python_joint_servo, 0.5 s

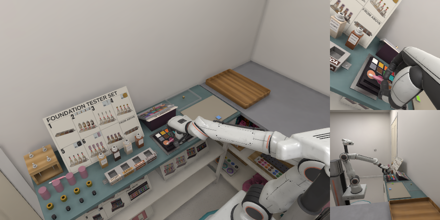R joints -14 -20 130 -43 34 33, 544 66 46, 18 -7 -98, 98 -8 18, 0, tips 24 54 155, 26 77 157, 10 64 89, -14 60 80, -31 60 72. Torso joints 296. Base. Camera -45 585 930, 60 -46 -66, -61 -79 0
arm.servo_j([-0.236, -0.348, 2.266, -0.750, 0.589, 0.571])
arm.gripper.move(0.000)
arm.move_thumb(0.024, 0.054, 0.155)
arm.move_index(0.026, 0.077, 0.157)
arm.move_middle(0.010, 0.064, 0.089)
arm.move_ring(-0.014, 0.060, 0.080)
arm.move_little(-0.031, 0.060, 0.072)
torso.move(0.296)
base.move(0.000, 0.000, 0.000)

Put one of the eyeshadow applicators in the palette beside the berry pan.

arm.servo_j([-0.234, -0.339, 2.298, -0.790, 0.559, 0.627])
arm.move_thumb(0.025, 0.061, 0.151)
arm.move_index(0.027, 0.070, 0.153)
arm.move_ring(-0.014, 0.062, 0.079)
arm.move_little(-0.030, 0.059, 0.073)
